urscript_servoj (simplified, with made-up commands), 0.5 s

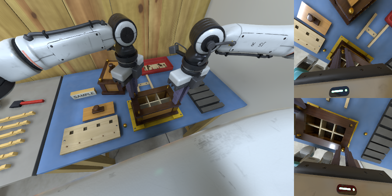R joints 98 63 -91 132 -84 92 -120, 335 -235 979, 0 0 -100, 15 -99 0, 17. L joints 93 2 -88 82 93 -93 121, 434 -57 979, 0 0 -100, 66 -75 0, 17. Torso joints 381. Base. Head -19 54. Camera 139 -24 1340, 56 -19 -81, -32 -95 0
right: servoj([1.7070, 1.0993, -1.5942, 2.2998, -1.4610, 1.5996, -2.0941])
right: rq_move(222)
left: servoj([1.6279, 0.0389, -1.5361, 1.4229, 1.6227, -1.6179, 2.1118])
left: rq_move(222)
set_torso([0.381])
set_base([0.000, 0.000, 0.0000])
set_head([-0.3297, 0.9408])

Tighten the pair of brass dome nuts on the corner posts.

right: servoj([1.7049, 1.0985, -1.5985, 2.3027, -1.4681, 1.5965, -1.6288])
right: rq_move(255)
left: servoj([1.6263, 0.0398, -1.5396, 1.4262, 1.6200, -1.6134, 1.6523])
left: rq_move(255)
set_torso([0.383])
